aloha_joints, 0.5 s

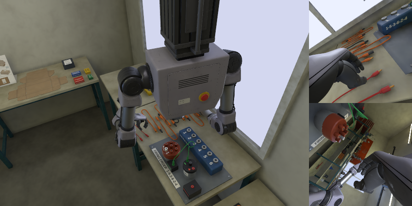R joints -18 1 93 -99 107 -14, 229 -1 1080, 30 95 -10, -95 31 0, 26, tips 15 26 124, 22 68 125, 5 68 126, -11 40 66, -27 38 60. L joints -4 11 75 -127 69 96, 355 151 886, -9 -6 -99, -36 93 -2, 19, tips 15 -30 125, 22 -64 125, 5 -64 125, -11 -40 67, -27 -38 60. Torso joints 758. Base. Camera -693 306 1983, 75 -18 -64, -28 -96 -6
[-0.064, 0.197, 1.314, -2.218, 1.207, 1.677, 0.20, 0.015, -0.030, 0.125, 0.022, -0.064, 0.125, 0.005, -0.064, 0.125, -0.011, -0.040, 0.067, -0.027, -0.038, 0.060, -0.313, 0.011, 1.628, -1.731, 1.873, -0.236, 0.27, 0.015, 0.026, 0.124, 0.022, 0.068, 0.125, 0.005, 0.068, 0.126, -0.011, 0.040, 0.066, -0.027, 0.038, 0.060, 0.758, 0.000, 0.000, 0.000]

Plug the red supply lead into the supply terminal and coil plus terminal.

[-0.056, 0.180, 1.290, -2.264, 1.163, 1.721, 0.20, 0.015, -0.030, 0.125, 0.022, -0.064, 0.125, 0.005, -0.064, 0.126, -0.011, -0.040, 0.067, -0.027, -0.038, 0.060, -0.313, 0.011, 1.627, -1.731, 1.874, -0.236, 0.27, 0.015, 0.026, 0.124, 0.023, 0.068, 0.125, 0.005, 0.068, 0.125, -0.011, 0.041, 0.066, -0.027, 0.038, 0.060, 0.758, 0.000, 0.000, 0.000]
